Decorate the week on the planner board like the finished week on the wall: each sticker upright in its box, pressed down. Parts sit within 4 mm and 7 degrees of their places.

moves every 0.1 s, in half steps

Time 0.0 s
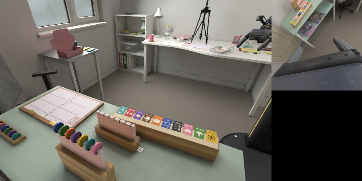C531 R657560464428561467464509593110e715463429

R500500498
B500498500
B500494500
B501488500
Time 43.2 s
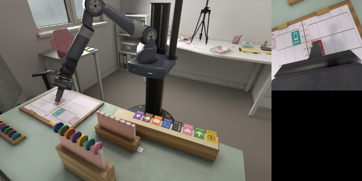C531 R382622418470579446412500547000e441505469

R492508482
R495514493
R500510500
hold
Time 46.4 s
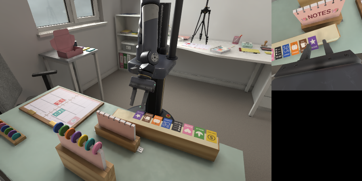C531 R498603381474577442409499541042e514479445

R518506497497498500500
R507502498
R503500500
hold
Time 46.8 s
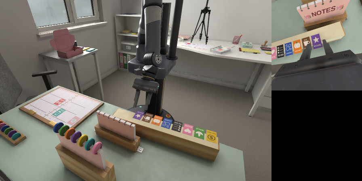C531 R501604380474577441408499540042e515480444

hold
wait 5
R497500503
hold
hold
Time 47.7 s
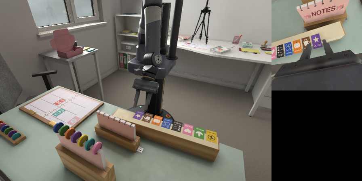C531 R501604380474577441408500540042e515480444

hold
R499508502
R499516502
R500520500
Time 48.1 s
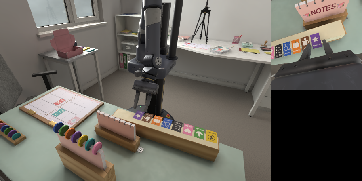C531 R500607380474577441408500540042e515482443

R500518500
R500512500
hold
hold
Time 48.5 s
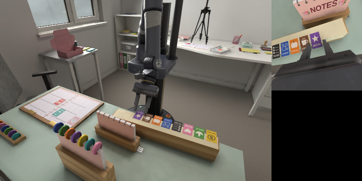C531 R501609380474577441408500540042e515484440

hold
R499504502
R500508500
R500508500
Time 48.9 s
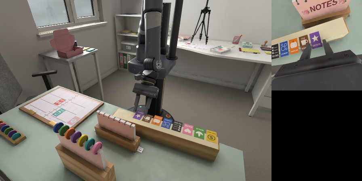C531 R501610380474577441408499540042e516485439

R500506503
hold
R499500502
hold
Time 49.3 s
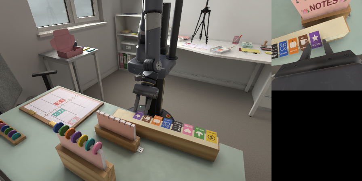C531 R501611380474577441408499540042e516485439

R499498502498500499484
hold
R499498502500500500500
hold
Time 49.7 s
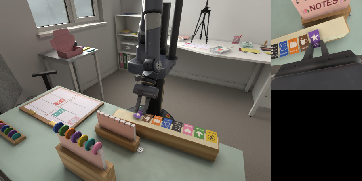C531 R501611380474577441408500540026e515485439

hold
hold
hold
R499498502499500502500
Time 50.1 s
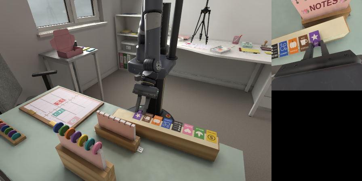C531 R501611380474576441408500540026e515485439

R499496502
R500492503500500500500
R500484503501500498500
R500474503
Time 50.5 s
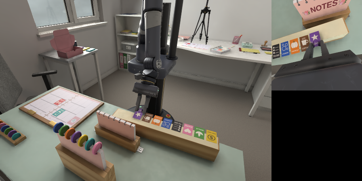C531 R501609380474577441408500540026e516484440

R499464502
R499458502
R499466502
R499474502
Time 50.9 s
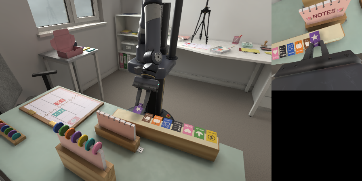C531 R501601380474577441408500540026e515479446

R499484502
hold
hold
hold
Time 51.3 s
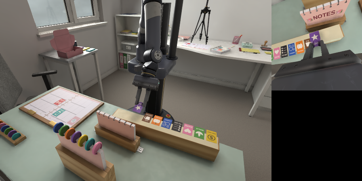C531 R501600380474577441408500540026e515477448

R477496514503504500500
R451492529508506499500
R425492541513506498500
R407494552515506498500
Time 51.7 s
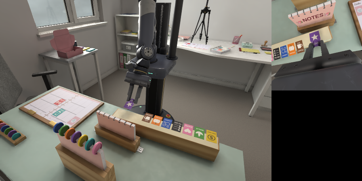C531 R488599386473581448410498544026e510475451

R402500555515504498500
R403508553513500498500
R404518552511498496500
R408522550510498495500
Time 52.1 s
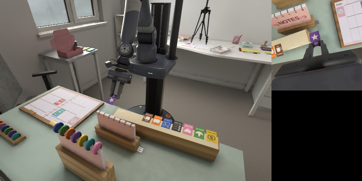C531 R467601398475586456410496543026e496474456

R439518534
R465512522503500500500
R480508514503500500500
R481506513
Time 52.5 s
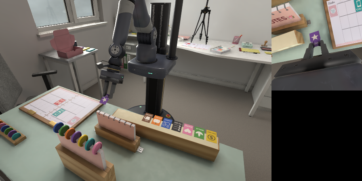C531 R459604402476588458410496543026e489475457

R481506513503500500500
R481508513
R481508513501500498500
R481506513
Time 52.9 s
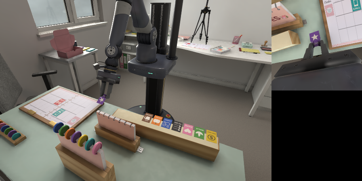C531 R455606405477588459410496543026e486476457

R476510516
R452524530500500497500
R428536546498502496500e434528509
R414542553498504496500
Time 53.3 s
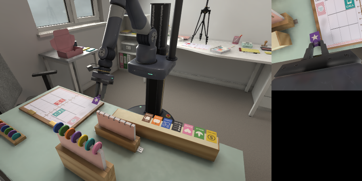C531 R444610411479589459410499543026e479479459

R403548553496506499500
R423544542494506500500
R451522526496504502500
R467514516499502502500
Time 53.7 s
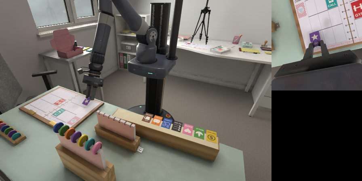C531 R429619419478588457412500547026e463487461

R481506510499502502500
R490502505
hold
R499500502
hold
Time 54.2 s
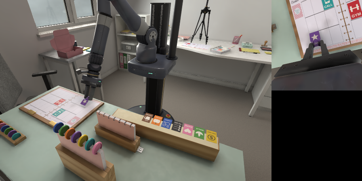C531 R427620420477587457412500547026e461488462

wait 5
R503500500
hold
hold
R502498501
hold
hold
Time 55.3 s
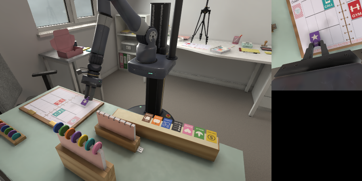C531 R427620420477587457412500547026e461488461

R502508501499500502500
R502516501497500503500
R502516501497500503500
R500508503
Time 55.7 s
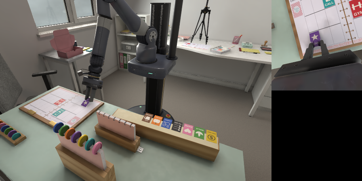C531 R427622420476586456412499547026e459491460

R500502503
hold
hold
R502498501500500500516
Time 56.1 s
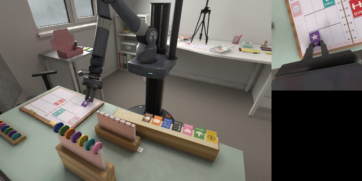C531 R427623420475586456412499547026e459491460

hold
hold
R500500500
R500496500
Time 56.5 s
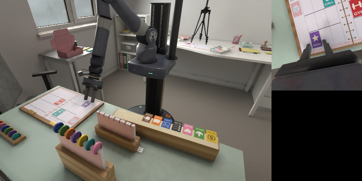C531 R427623420475586456412499547042e459491460

R502490501
R502490501
hold
hold
